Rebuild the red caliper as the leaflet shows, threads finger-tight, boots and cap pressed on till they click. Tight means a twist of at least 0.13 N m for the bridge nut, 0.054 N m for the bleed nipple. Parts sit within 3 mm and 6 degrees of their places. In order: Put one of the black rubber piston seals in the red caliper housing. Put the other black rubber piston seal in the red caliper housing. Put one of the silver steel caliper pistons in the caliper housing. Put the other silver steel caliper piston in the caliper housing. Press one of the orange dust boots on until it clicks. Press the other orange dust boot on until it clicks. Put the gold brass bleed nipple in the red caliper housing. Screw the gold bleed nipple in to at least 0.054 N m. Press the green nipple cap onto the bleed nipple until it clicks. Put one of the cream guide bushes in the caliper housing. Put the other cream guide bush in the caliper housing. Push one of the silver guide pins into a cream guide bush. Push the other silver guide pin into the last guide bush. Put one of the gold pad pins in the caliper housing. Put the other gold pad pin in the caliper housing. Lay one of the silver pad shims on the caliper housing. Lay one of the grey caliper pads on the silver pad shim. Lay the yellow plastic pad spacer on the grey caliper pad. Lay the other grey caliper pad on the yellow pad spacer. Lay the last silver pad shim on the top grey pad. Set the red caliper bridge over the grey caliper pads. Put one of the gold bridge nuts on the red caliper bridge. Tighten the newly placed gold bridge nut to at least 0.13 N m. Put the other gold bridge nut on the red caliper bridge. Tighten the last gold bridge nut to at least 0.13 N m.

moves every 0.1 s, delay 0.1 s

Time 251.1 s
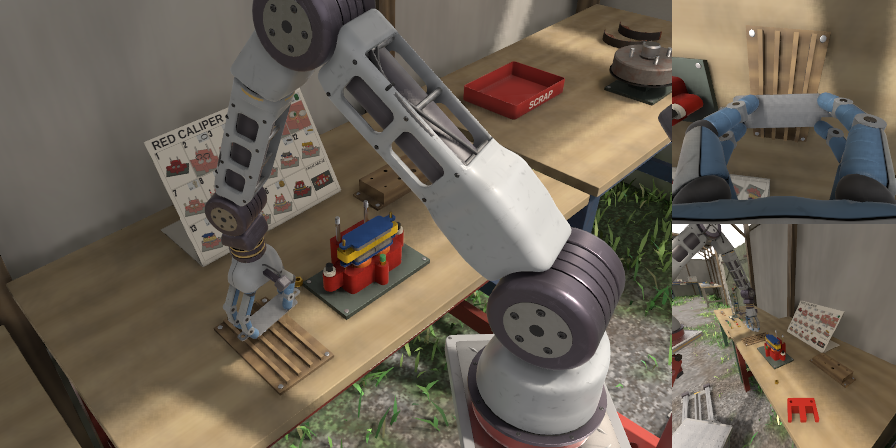C538 R458706458506600504432507427063t519466646i518545647m482545647r482443646e491561429

R535472539498502503500t500494501i500487499m500487499r500527500
R536478541498502502500t500490501i500493499m500493499r500522500
R538482542498502501500t500488501i500498500m500498500r500518501
R538488542499502501500t500489501i500501500m500501500r500514501
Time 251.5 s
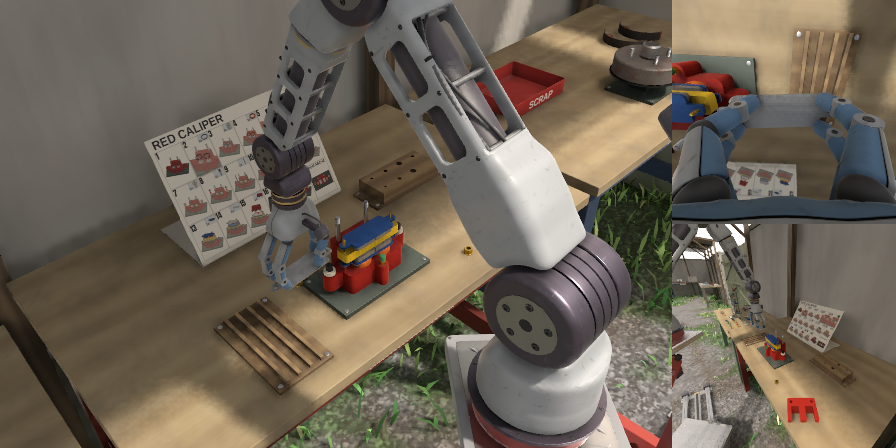C538 R474694474501600501429501429064t519463646i518544648m482544647r482442646e508552435

R539493543500503501500t500495500i500496499m500496500r500516500
R539497544500503500500t500506500i500484499m500484499r500526499
R539499543500502499500t500517498i500470496m500470496r500538496
R536501539501502499500t500518498i500467495m500467495r500540495
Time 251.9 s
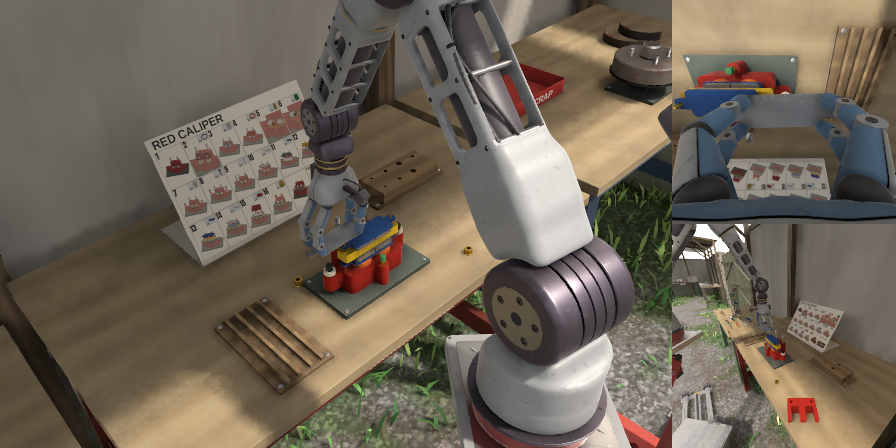C538 R491690492499600499427499432077t519455647i518548647m482548647r482446647e520552443

R530503534501502500500
R519508522t500489501i500499499m500499499r500516500
R509513510500501499500r500521500
R502509503r500524499
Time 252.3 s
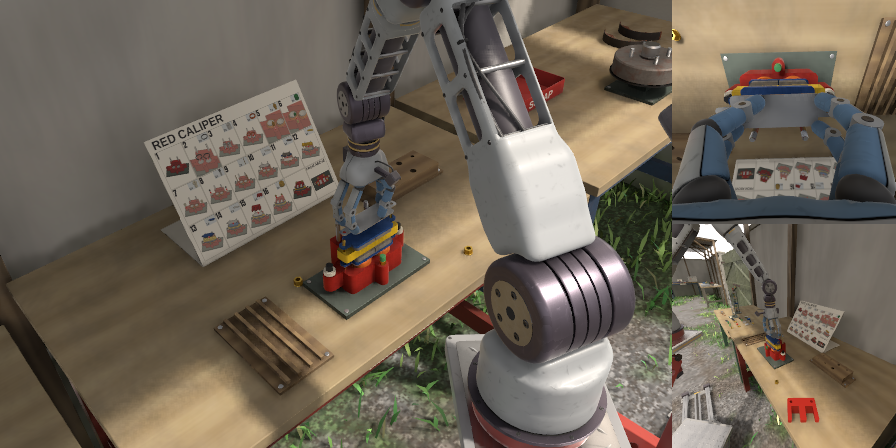C538 R504692506499600499425499434057t519470646i518543648m482543648r482441646e527555451

R501503501t500493500i500497499m500497499r500524499
Ri500494499m500494499r500524498
Ri500491499m500491500r500525498
R500500500i500489499m500489500r500525498
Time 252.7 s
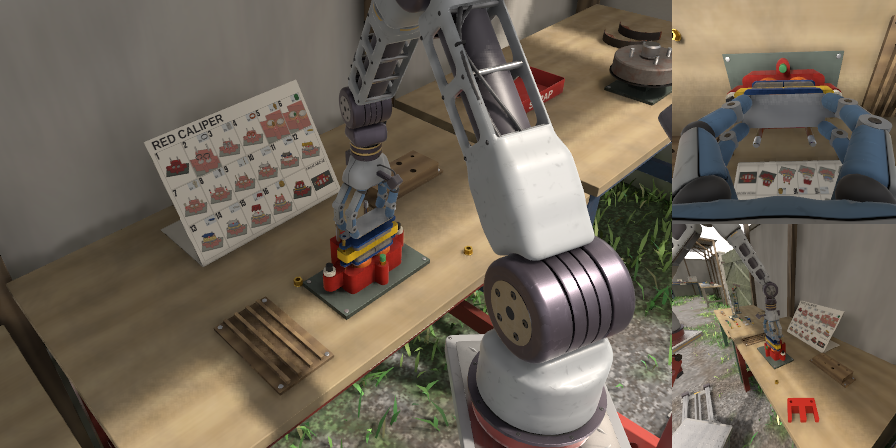C538 R505695507500600500425500434078t519456647i518551646m482551646r482448646e527557453

Ri500486500m500486500r500527498
Ri500485499m500485500r500528497
Ri500483499m500483500r500530497
Rt499500500i500482499m500482499r500531496
Ri500480499m500480499r500533496
Rt499501500i500479499m500479499r500535496
Rt500501500i500477499m500477499r500536495
Ri500476498m500476498r500538494
Rt500502500i500475498m500475498r500540494
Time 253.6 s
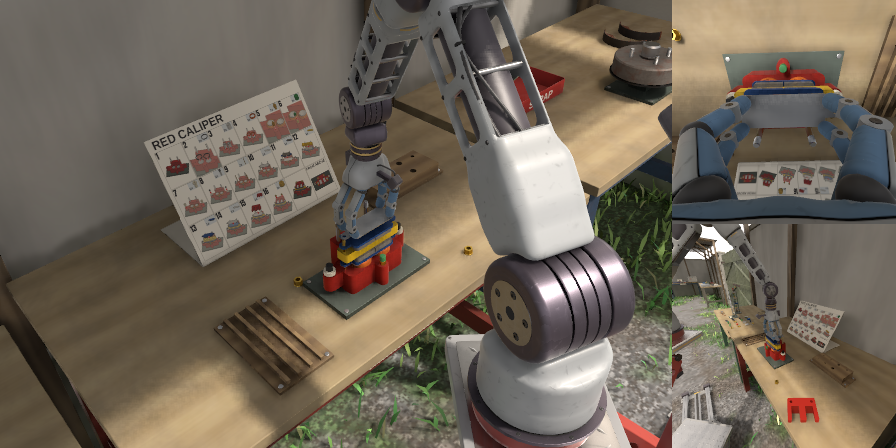C538 R505695507500600500425500434078t518456646i518550646m482550646r482447646e527557453

R499500499i500474498m500474498r500542493
Rt501502500i500473497m500473497r500544492
Ri500472497m500472497r500546491
Rm500472497r500548491
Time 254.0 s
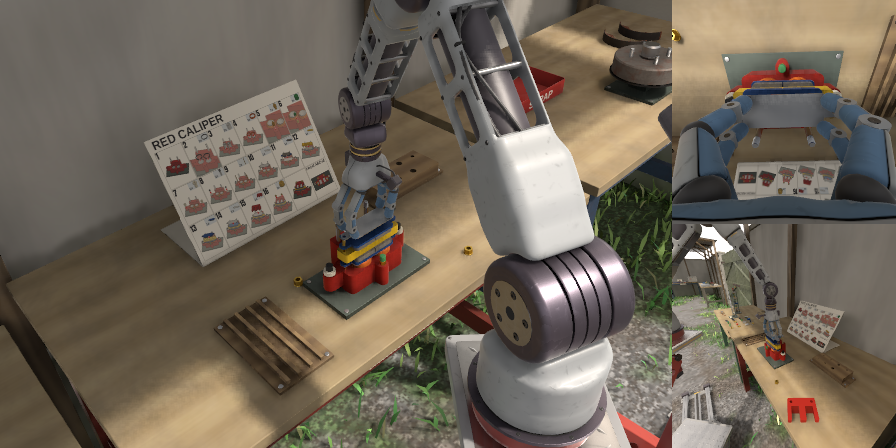C538 R505695506500600500425500434075t519458646i518549647m482549647r482446646e527557453

Ri500470496m500471496r500549490
R500501500m500470496
R499504501i500469496m500469496
R499506501i500468495m500468495
R500506500i500467494m500467495
R500505500i500467494
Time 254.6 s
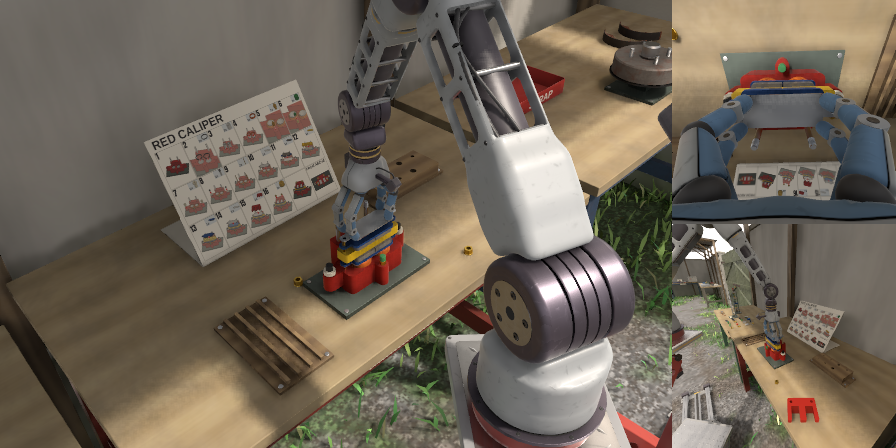C538 R505696507500600500425500434074t519458646i518547647m482547647r482445646e526558454

R500506500t500499500i500466494m500467494r500551490
Rm500466494
Ri500466494
Rt499500501i500465494m500466494
Ri500465493m500465493
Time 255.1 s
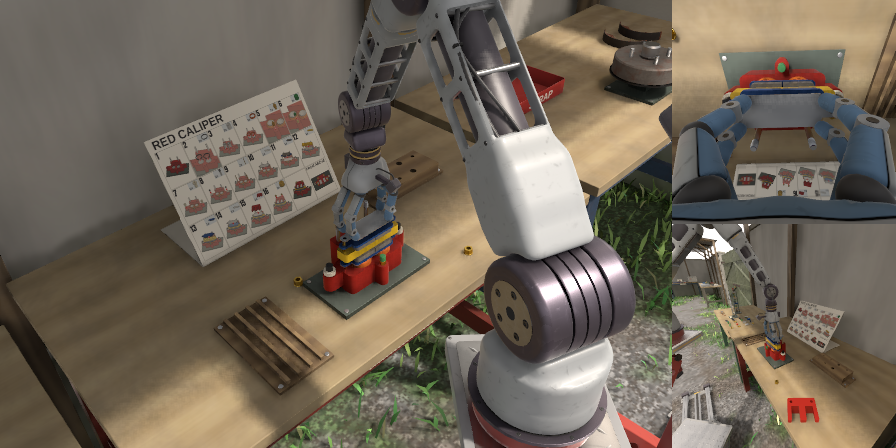C538 R505697507500600500425500434073t519456646i518546646m482546647r482444646e526558454

Ri500465493
R501504499i500464493m500465493
R500501500t500502500
R500499500i500464492m500464493
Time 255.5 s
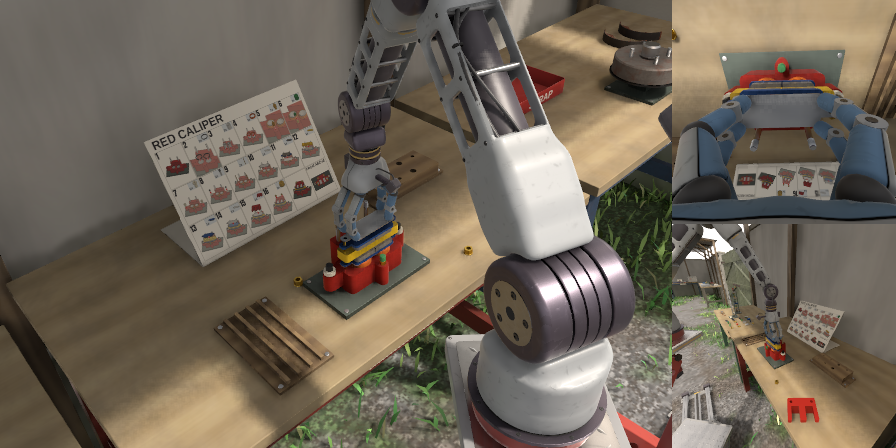C538 R505697507500600500425500434073t518456647i518545647m482545647r482443647e526558454

R500496500
R500496500m500465492
hold
hold
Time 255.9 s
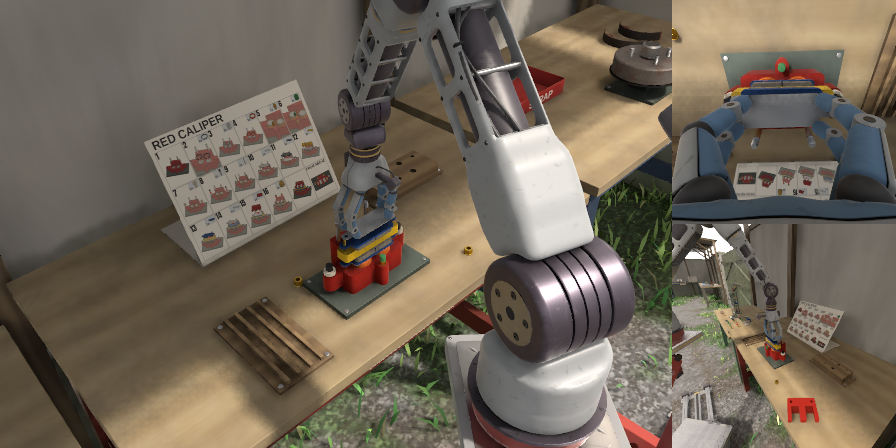C538 R505695507500600500425500434071t518456647i518543647m482543647r482441646e526558453

R500501500t500503500
R500503499m500466492
R500504499
R500504500
R500505500
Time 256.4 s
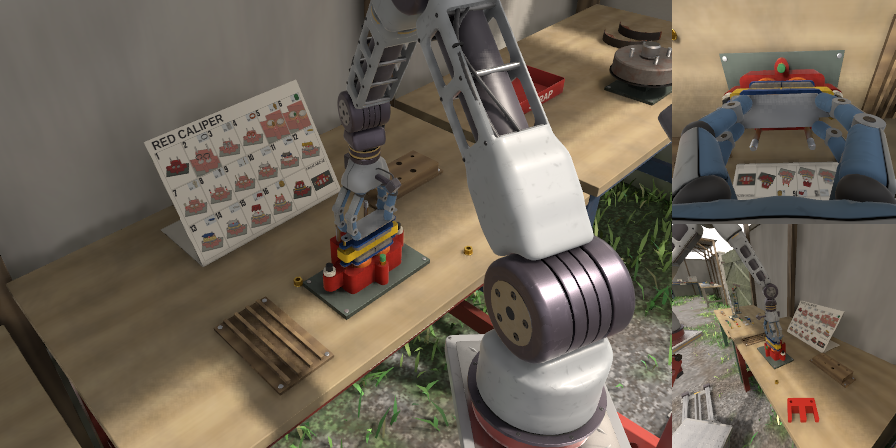C538 R505696506500600500425500434070t518457647i518543647m482543647r482441646e526558454

R500507500
hold
R500507500m500467492
Ri500467492
hold
Rt501503500
R500504500i500468492
R500501500
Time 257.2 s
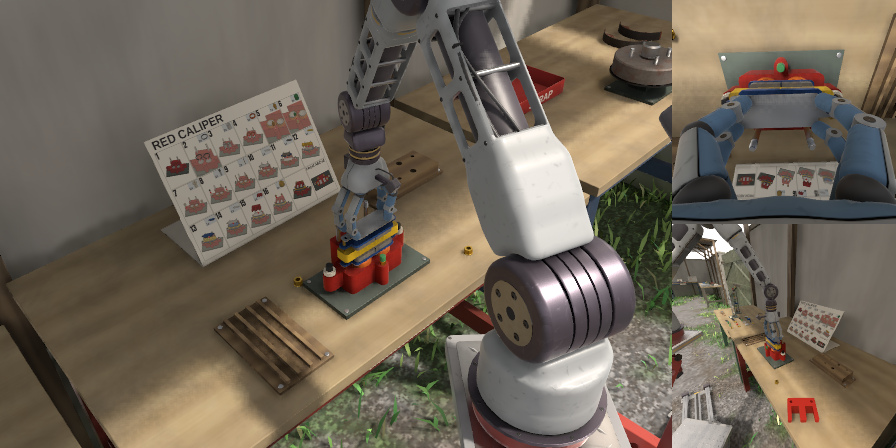C538 R504697506500600499425499434070t518457647i518542647m482542646r482440646e526558454

R500498500
R500495500
R500495500500500501500
hold
R501500500500500500500m500468493
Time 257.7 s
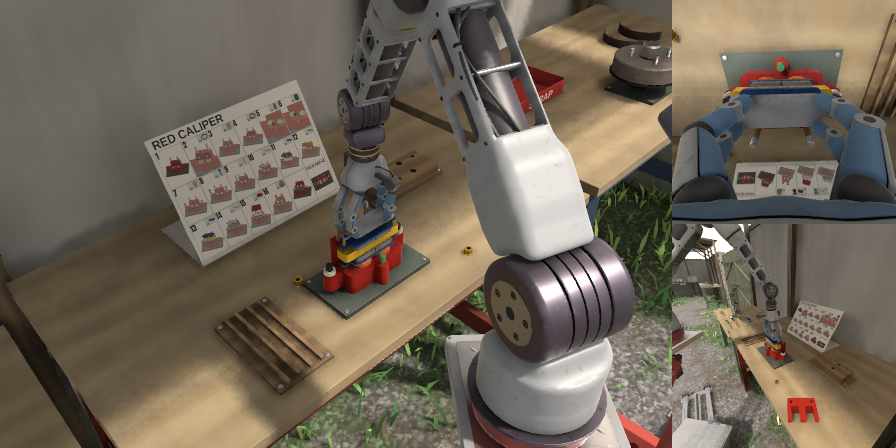C538 R504695506500600500425500434068t519458647i518542647m482542647r482440646e526557453

R500500500t499501500i500469492
hold
hold
R500502500m500469493
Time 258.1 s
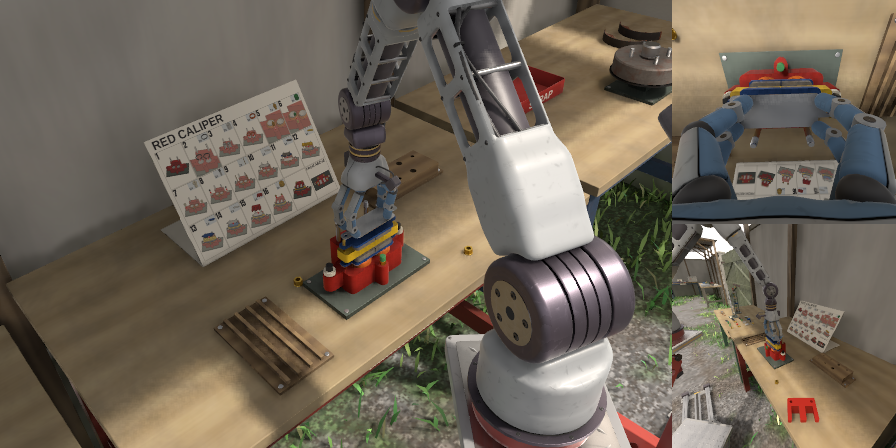C538 R504695506499600499425499434068t518458646i518542647m482542647r482440646e526557453

R501503500501500499500
R501504500
R500505500t500499500
R500506500i500470492
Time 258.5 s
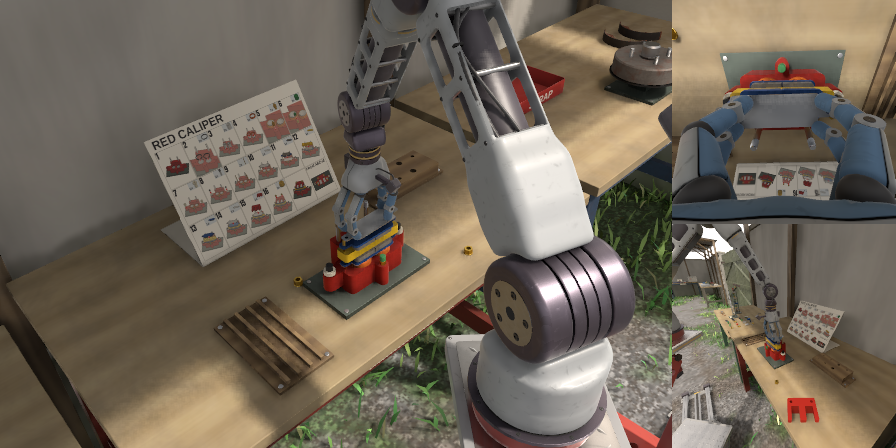C538 R505696507500600500425500434068t518458646i518542647m482542646r482440646e526558453

R500507500500501500500
hold
hold
R500504500m500470494
R500501500i500471494m500471494
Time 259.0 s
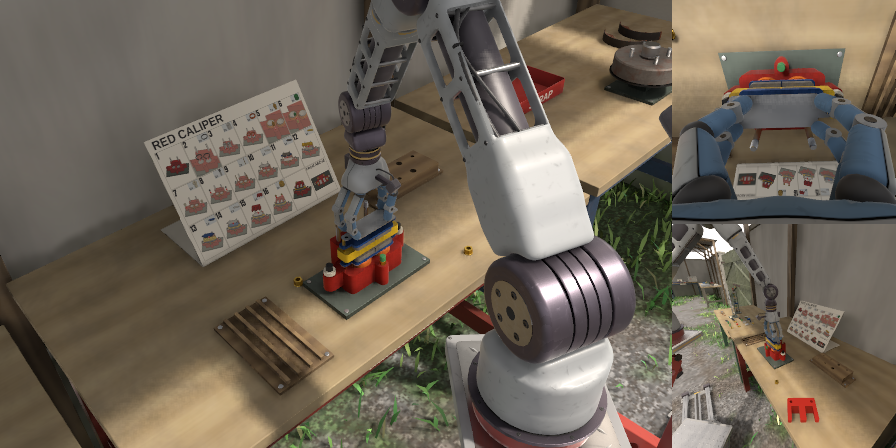C538 R504697507499600500424499435068t518457646i518542646m482542646r482439646e526558454

R500498500
R500496500t501500501
R500496500i500472494
hold
R500499500500500501500i500497500m500467494
